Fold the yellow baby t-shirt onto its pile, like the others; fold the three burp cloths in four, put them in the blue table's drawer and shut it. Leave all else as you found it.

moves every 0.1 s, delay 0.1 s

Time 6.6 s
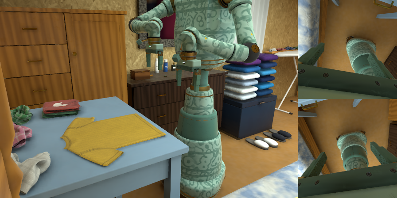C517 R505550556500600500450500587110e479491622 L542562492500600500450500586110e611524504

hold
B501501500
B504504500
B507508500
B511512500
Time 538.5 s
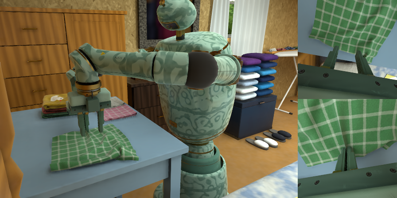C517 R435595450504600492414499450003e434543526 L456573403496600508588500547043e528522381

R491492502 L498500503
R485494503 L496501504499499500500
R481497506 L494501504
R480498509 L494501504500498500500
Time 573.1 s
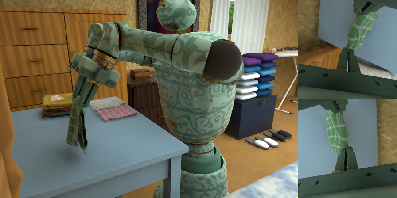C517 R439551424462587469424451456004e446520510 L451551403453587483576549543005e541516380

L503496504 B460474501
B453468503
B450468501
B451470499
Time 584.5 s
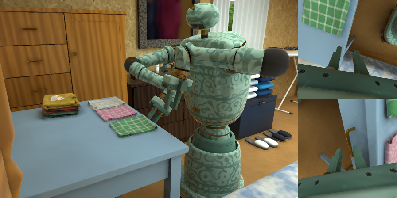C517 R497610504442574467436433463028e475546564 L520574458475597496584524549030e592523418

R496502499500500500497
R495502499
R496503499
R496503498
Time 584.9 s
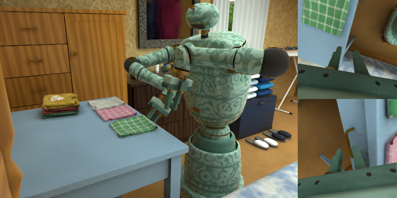C517 R495611503442574467436433463025e475546565 L520574458475597496584524549030e592523418

R496503498
R496503498
R496503498
R496503498499500500500
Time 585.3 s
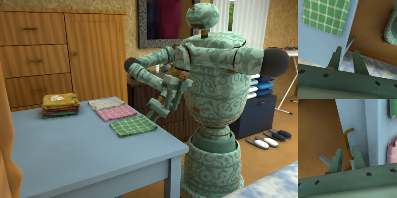C517 R493613502442574467436433463025e475547565 L520574458475597496584524549030e592523418

R497504499
R497504499
R497503498
R497503498
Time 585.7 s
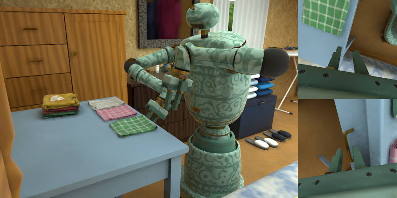C517 R492614501442574466436433463025e475548566 L520574458475597496584524549030e592523418

R497504498
R497504498
R497504498
R498503499
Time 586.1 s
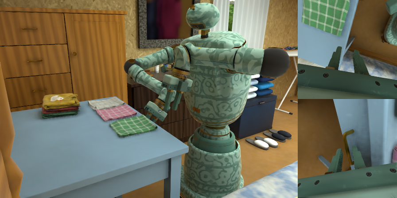C517 R490617500442574466436433463025e475549566 L520574458475597496584524549030e592523418

R499502500
hold
R500500500
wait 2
R500499500500500500487
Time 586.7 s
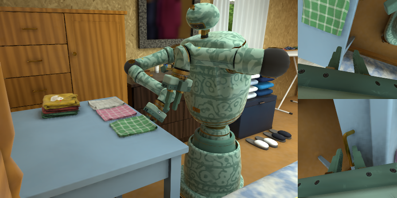C517 R490617500442574466436433463025e475550566 L520574458475597496584524549030e592523418

R499499500500500500475
hold
R500500500
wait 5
R501500501
R503500502
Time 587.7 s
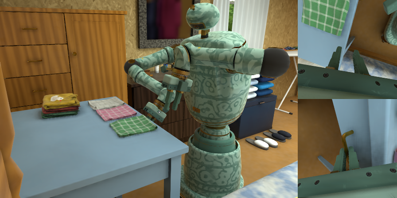C517 R489617500442574466436433463009e475550566 L520574458475597496584524549030e592523418

R505500503
R507500504
R507499504
R506499504
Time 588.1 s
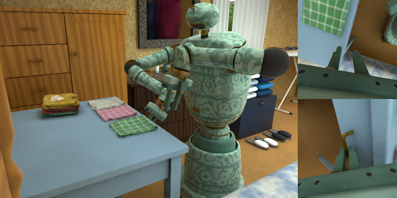C517 R491617501442574466436433463009e475550566 L520574458475597496584524549030e592523418

R506499503
R507499504
R507499504
R506499504
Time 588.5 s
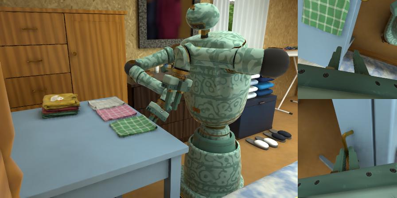C517 R493617502442574466436433463009e475551566 L520574458475597496584524549030e592523418

R506499504
R506499504
R506499504
R506499504
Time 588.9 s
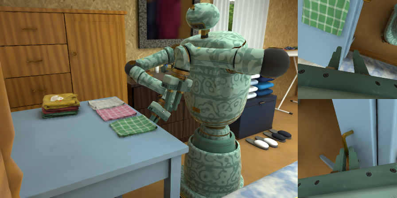C517 R495617503442574466436433463009e476551565 L520574458475597496584524549030e592523418

R507499504
R507499504
R506499504
R506499504
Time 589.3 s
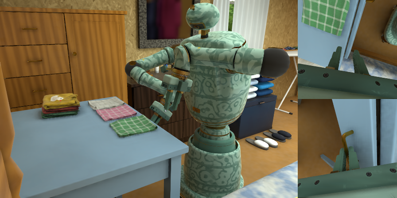C517 R498617504442574466436433463009e476552564 L520574458475597496584524549030e592523418

R506499504
R507499504
R507499504
R507499504
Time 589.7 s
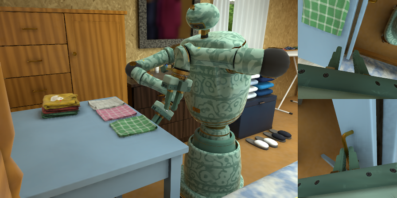C517 R500617506442574466436433463009e477552564 L520574458475597496584524549030e592523418

R506499504
R506499504
R505499503
hold
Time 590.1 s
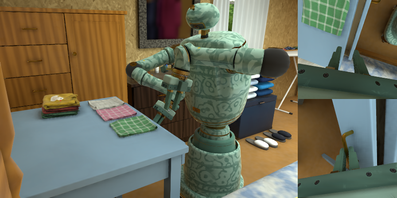C517 R502617507442574466436433463009e478553563 L520574458475597496584524549030e592523418

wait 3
B499500500
B498500500
B496500500
B495500500
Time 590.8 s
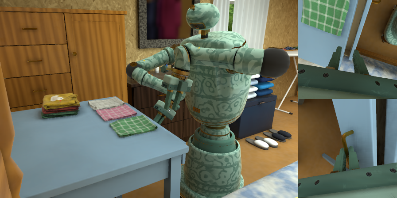C517 R503617507442574466436433463009e478553563 L520574458475597496584524549030e593523419

B494500500
B493500500
B491500500
B490501500
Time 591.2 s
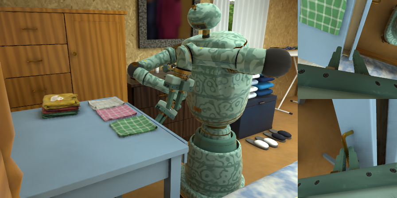C517 R505617508442574466436433463009e481553565 L522574459475597496584524549030e595523420

B489501500
B488500500
B487500500
B486500500
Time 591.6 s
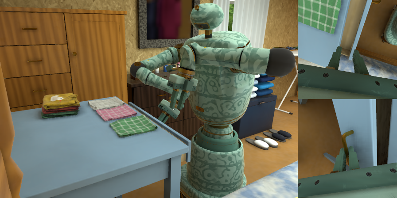C517 R509617511442574466436433463009e485553567 L526574461475597496584524549030e600523423

B486500500
B485500500
B484501500
R501499502 B483501500
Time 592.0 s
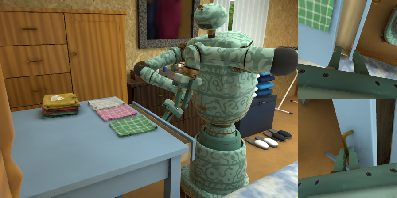C517 R514617513442574466436433463009e491553570 L532574464475597496584524549030e605523426

B483500500
B483500500
B483500500
B482501500
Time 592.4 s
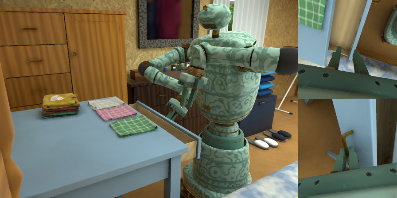C517 R520617516442574466436433463009e495553573 L537574467475597496584524549030e610523428

B482501500
B482500500
B483500500
B483500500
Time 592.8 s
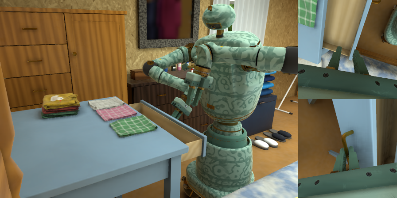C517 R527617521442574466436433463009e503553577 L545574471475597496584524549030e618523433

B483501500
B484501500
B484500500
B485500500
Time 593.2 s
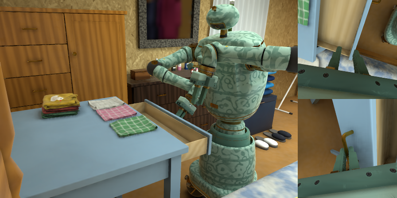C517 R533617524442574466436433463009e509553581 L551574475475597496584524549030e624523436

B486500500
B486500500
B487500500
B488501500
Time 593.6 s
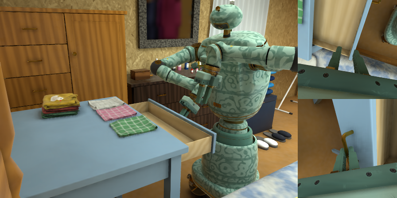C517 R538617526442574466436433463009e513553583 L555574477475597496584524549030e628523438

B489501500
B490500500
B492500500
B493500500
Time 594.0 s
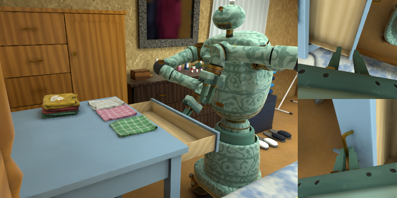C517 R542617529442574466436433463009e518553585 L560574480475597496584524549030e633523441

B494500500
B496500500
B497500500
hold
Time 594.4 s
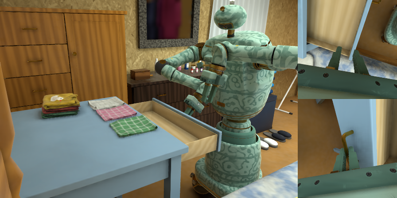C517 R544617530442574466436433463009e520553586 L562574481475597496584524549030e634523442

hold
hold
R500499501
B499500500
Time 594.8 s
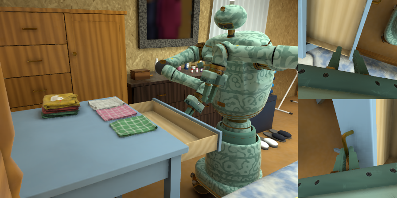C517 R545617530442574466436433463009e520553586 L562574481475597496584524549030e634523442

B497500500
B495500500
B493501500
B491501500
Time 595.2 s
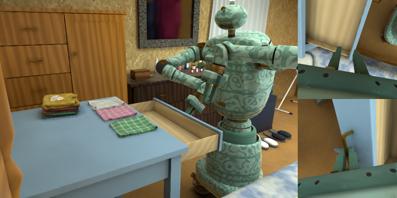C517 R546617531442574466436433463009e521553587 L563574482475597496584524549030e635523442

B490501500
B490500500
B491500500
B493501500
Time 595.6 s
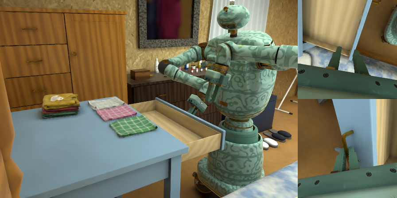C517 R550617533442574466436433463009e525553589 L567574484475597496584524549030e639523445

B494501500
hold
hold
hold
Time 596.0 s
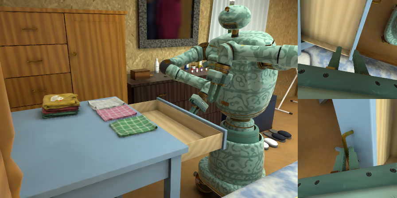C517 R551617534442574466436433463009e526553590 L568574485475597496584524549030e641523445

hold
hold
R501499500500500500515
hold
hold
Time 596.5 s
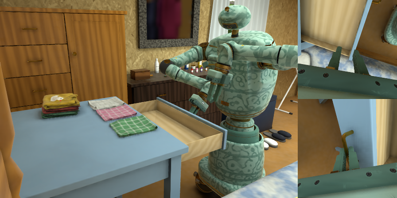C517 R551617534442574466436433463024e526553589 L568574484475597496584524549030e641523445

hold
hold
R500500501
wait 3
R501499501501500498500
R503498502503500496500
R506494503505500492500 L499500500
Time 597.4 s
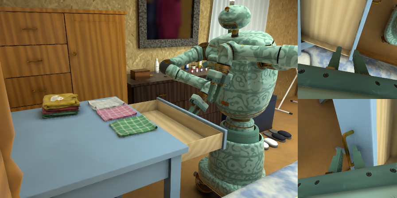C517 R552617534444576467434435462024e526552590 L568574484475597496584524549030e641523445

R508490505506500490503
R508485505507500488500 L499499500
R506482504507500488500 L498499500501500499503
R504477503507499487500 L496499499501500498500
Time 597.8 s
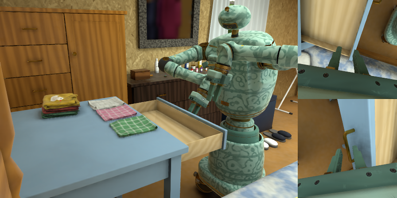C517 R554612535456586474426449457027e523547593 L568574484475597496584524549030e640523445

R503474503506499488504 L493500499501501497500
R503472502506500488500 L492500499501501497500
R502472501505500489504 L491501499502500497504
R499471499504499490500 L488501499502500497500
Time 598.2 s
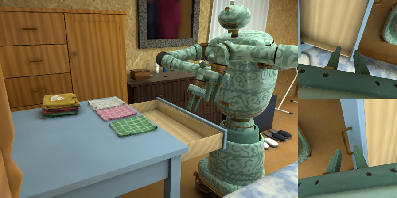C517 R556603536469593481419464453031e521541596 L565574484479598498585520549033e638523446

R494472497504499491503 L486500500502500497500
R490473495503500492500 L484500501501500497500
R487474493503500492500 L483501501502500497504
R485479492503500493500 L482501501502500497500
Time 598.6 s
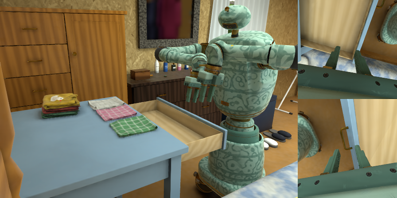C517 R554591535483597486416478451038e519533599 L560575484483599500586514549037e631523448

R485484491502500494500 L483500501501500497500
R484488491501500496500 L483500501501500498500
R484490491501500497503 L483500501501500499500
R482491489501500497500 L482501501501500499500
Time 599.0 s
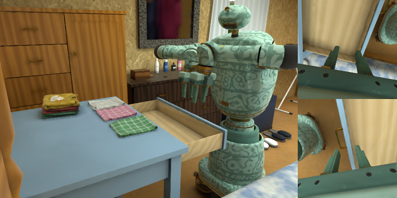C517 R547584531492599489414487450038e519531601 L552575484488599503586509550041e623523450

R481491488e501503497 L482500502
R480492488500500498500 L482500502500500499500
R480493488500500498500 L483500503501499499500
R479493487501500498500 L482500503501500499500
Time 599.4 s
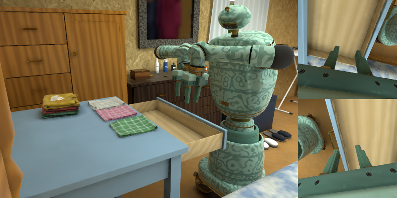C517 R538580526496599490414491450041e519531599 L544576484490599504587506550041e615523455

R478494486501500498500 L482500503501500499500
R476494485500500498500 L482500503500500499500
R475495484500500498500 L482500503500500499500
R474496484500500498500 L481500504501500499500
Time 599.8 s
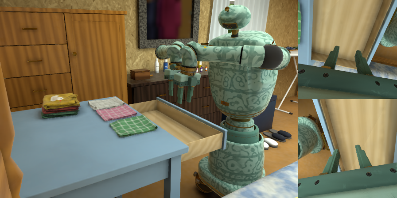C517 R528578520500600491414495450041e521531595 L536576485493600506587504550041e607524460

R473497483500500498500 L481500504501500499500
R474497483500500498500 L483500504501500499500
R476498484500500498500 L485499504500500499500
R481499488 L488499503
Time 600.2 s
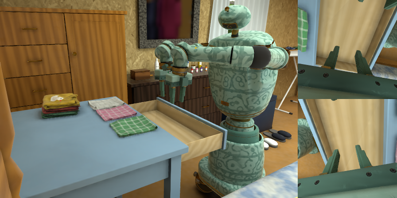C517 R518577514503600492414499450041e524532589 L529577487495600507587501550041e602524464

R486499491500500500500 L491499503500500500500
hold
R498499498 L499499500
hold
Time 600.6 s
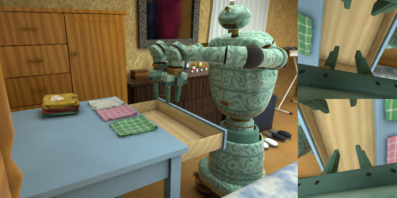C517 R512576510505600493414500449041e527531583 L525576488496600508587500550041e598525468

hold
hold
B501500500
B502501500
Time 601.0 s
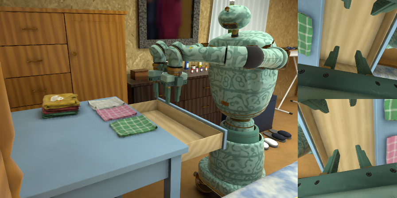C517 R512577510504600492414500450041e527531583 L525576487495600508587500550041e598525468

B504502500
B506503500
B508503500
B510504500
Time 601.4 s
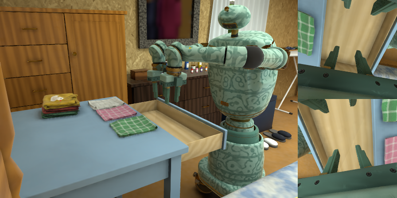C517 R511577507504600492414500450041e526532581 L523576485495600508587500550041e596525466

B512505500
B513505500
B514506500
B516506500
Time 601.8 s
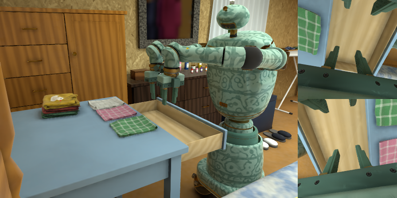C517 R507577503504600492414500450041e522532576 L520576481495600507587500550041e593525461

B517507499
B517507500
B518507500
L501499501 B519507500
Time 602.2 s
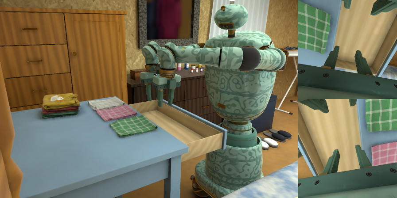C517 R503577498504600492414500450041e519532572 L516576475495600508587500550041e589525457

B519508499
B519508500
B518508500
B518507500
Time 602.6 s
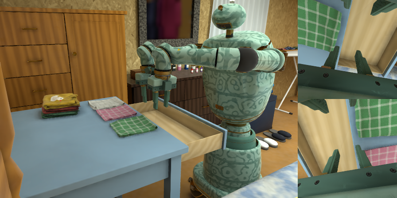C517 R498577491504600492414500450041e514532565 L510576469495600508587500550041e584525450

B518507500
B518507500
B516507500
B515506500
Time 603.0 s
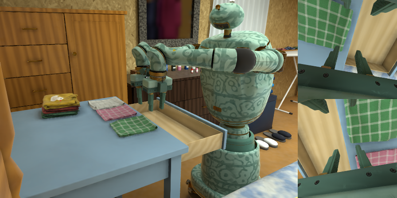C517 R492577484504600492414500450041e508531558 L505577462495600508587500550041e578525442

B514505500
B513505500
B511505500
B509504499
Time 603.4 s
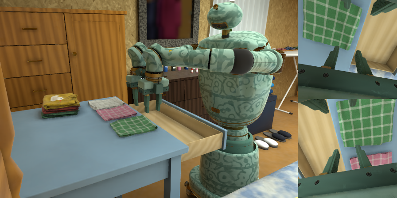C517 R489577480504600492414500450041e504531553 L501577457495600508587500550041e574525438

B508503500
B506502500
B504502500
hold
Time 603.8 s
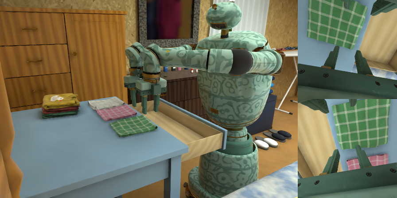C517 R487577477504600492413500450041e502532551 L500577455495600508587500550041e573525436

hold
hold
hold
hold
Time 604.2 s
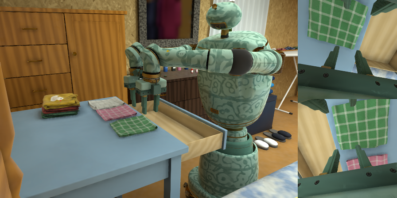C517 R487577477504600492413500450041e502531551 L500576455495600508587500550041e573525435

R500503500500500500503 L500503500500500500503
R499507501500501500504 L498507501500500500504
R498513500 L497513501500501500500
R497517500500501500500 L497516501
R498519500500501500500 L498519501500501500500
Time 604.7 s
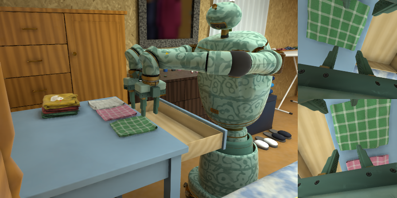C517 R486579477504600492413500451045e502533551 L499580455496600508587500549045e572527436

R500518500500501500500 L498519500
R501517501500501500500 L499517500500501500500
R501515501500501500500 L500515500
R501512500 L500512500500501500500
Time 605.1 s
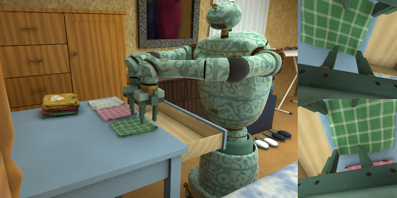C517 R486587477504600493412500452045e503538551 L498587455496600508588500548045e571532437

R501508500500501500500 L500508500
L500504501
L501501501
hold
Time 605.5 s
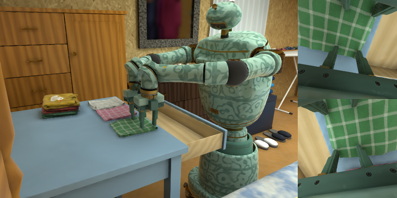C517 R486591477504600493412500453045e503540551 L498592455496600508588500547045e571534437

R501500500
hold
hold
hold
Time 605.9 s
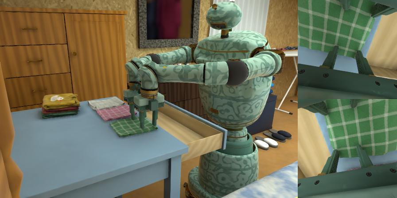C517 R486592477504600493412500453045e503540551 L498592455496600508588500547045e571534437

L501499499
hold
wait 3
R500501501 L500501501500501500500
R500505501499500501500 L499505502
